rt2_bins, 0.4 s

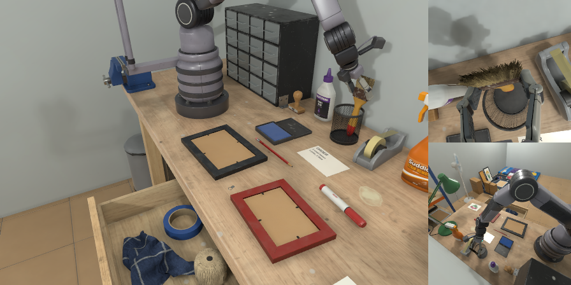R 435 309 1027, 0 56 -83, 100 -1 0, 50. Camera 1005 -395 1392, -78 34 -53, 43 90 -5

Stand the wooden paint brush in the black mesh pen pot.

0 128 128 128 128 128 128 56
